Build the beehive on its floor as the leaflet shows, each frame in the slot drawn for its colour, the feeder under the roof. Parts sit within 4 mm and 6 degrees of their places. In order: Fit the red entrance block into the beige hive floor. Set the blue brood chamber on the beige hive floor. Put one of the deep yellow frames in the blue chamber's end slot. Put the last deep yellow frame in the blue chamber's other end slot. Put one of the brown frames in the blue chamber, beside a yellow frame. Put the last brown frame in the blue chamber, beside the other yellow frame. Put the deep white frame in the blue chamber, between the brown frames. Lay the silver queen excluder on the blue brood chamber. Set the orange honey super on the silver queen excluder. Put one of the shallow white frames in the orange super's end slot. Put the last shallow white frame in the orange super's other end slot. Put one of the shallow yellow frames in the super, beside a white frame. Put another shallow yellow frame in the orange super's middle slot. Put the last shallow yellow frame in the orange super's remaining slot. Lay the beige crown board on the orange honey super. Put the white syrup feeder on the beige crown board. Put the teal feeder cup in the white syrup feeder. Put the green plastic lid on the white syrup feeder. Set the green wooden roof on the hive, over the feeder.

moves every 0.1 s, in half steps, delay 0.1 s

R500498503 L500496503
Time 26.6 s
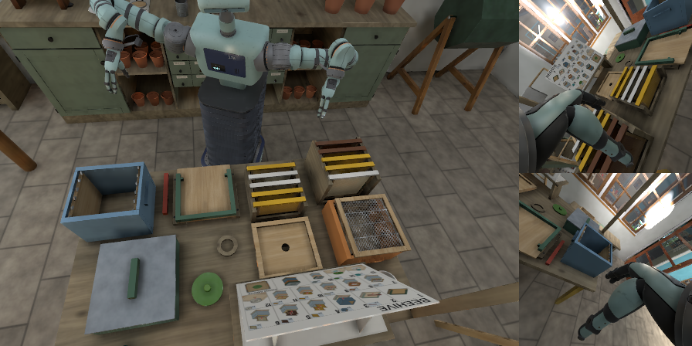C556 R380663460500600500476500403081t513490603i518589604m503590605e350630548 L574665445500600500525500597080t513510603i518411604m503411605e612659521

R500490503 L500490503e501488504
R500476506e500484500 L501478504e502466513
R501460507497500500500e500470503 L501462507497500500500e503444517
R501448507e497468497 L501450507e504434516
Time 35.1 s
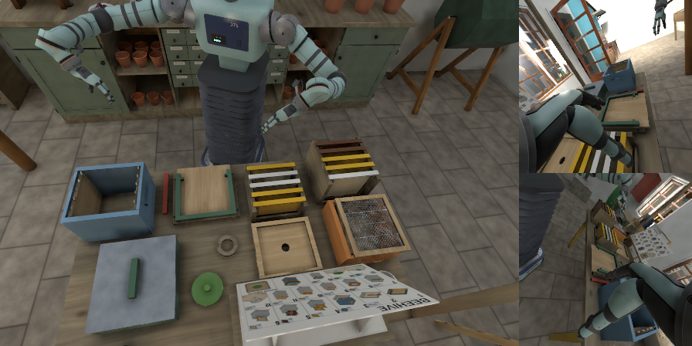C556 R362670450500600500589500454081t513490603i518589604m503590605e349640528 L515672423466592518578516561080t513510603i518411604m503410605e591666479

L331498522484554496500e410484398
L346496532482552493500e410472409
L362496538479548490500e411464419
L383498542479544488500e416458432
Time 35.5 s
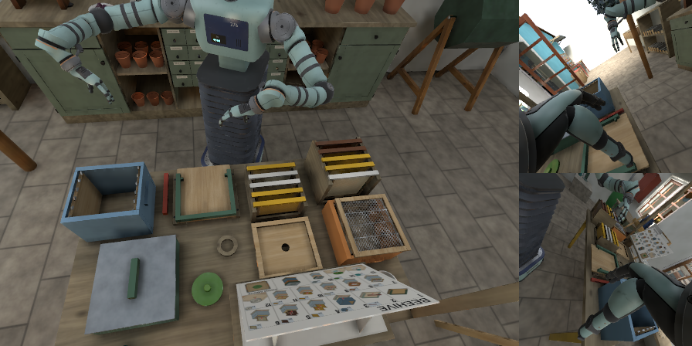C556 R362670450500600500589500454081t513490603i518589604m503590605e349640529 L481673428480597517596515524080t513510603i518411604m503410605e572660458

L406500542480540486500e423454444
L425502536480534486500e433454457
L442504530481528487500e443458467
L459502525484522490500e456464476
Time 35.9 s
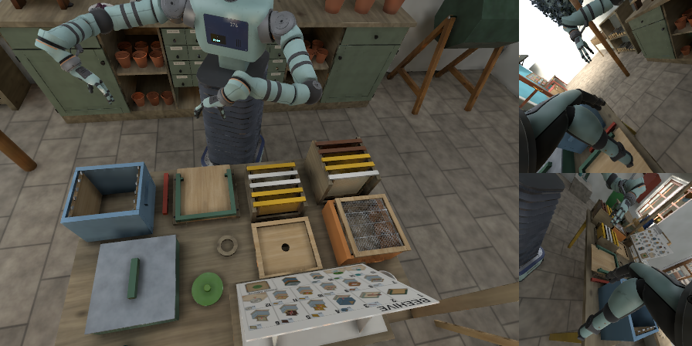C556 R362670450500600500589500454081t513490603i518589604m503590605e349640529 L463675435495600506600505496080t513510603i518411604m503410605e557649448

L475500517489516492500e467472485
L486500511491510494500e479484490
L496498507
L501496504500502500500
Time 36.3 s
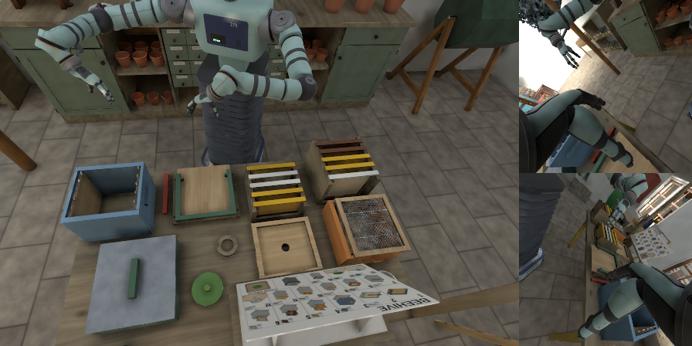C556 R362670450500600500589500454081t513490603i518589604m503590605e349640529 L459675438500600500599500487080t513510603i518411604m503410605e553645446

L503496500
hold
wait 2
L503496503
L504494504
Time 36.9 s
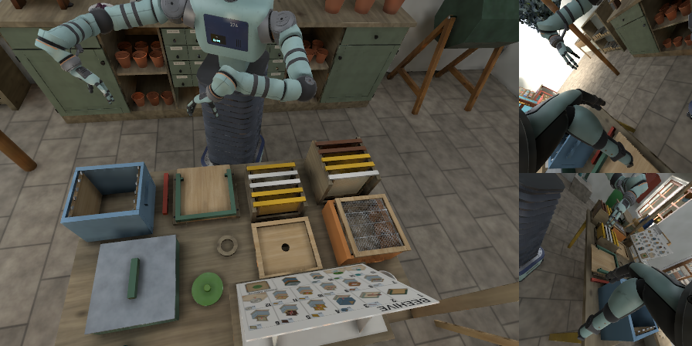C556 R362670450500600500589500454081t513490603i518589604m503590605e349640529 L459675438500600500599500487080t513510603i518411604m503410605e552645446

hold
L504496501
hold
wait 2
B504495505
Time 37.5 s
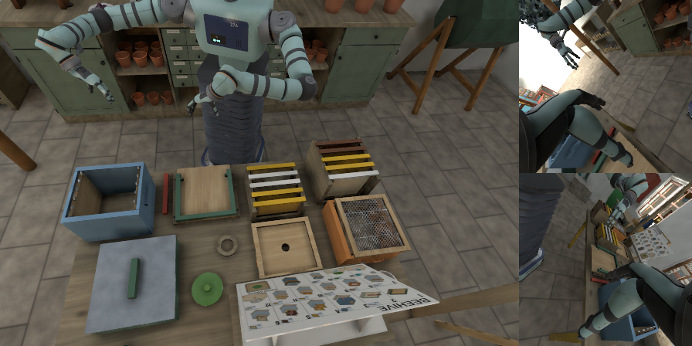C556 R362670450500600500589500454081t513490603i518589604m503590605e349640529 L460675438500600500599500487080t513510603i518411604m503410605e553645446

B510486513
B517477521
B524469529
B530462537
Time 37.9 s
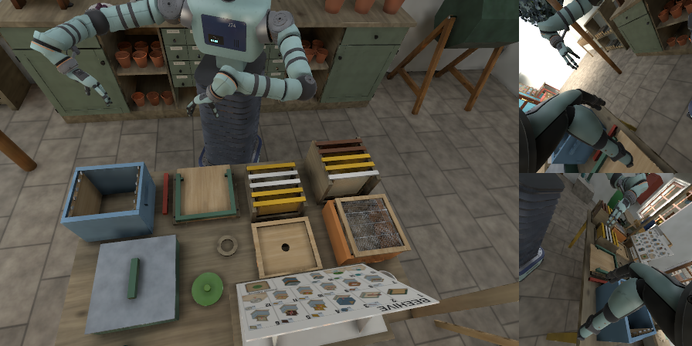C556 R359669441499600500591501459081t513490603i518589604m503590605e340640515 L458675434500600500600500492080t513510603i518411604m503410605e548645445

B534457542
B537453546
B539450548
B540450549
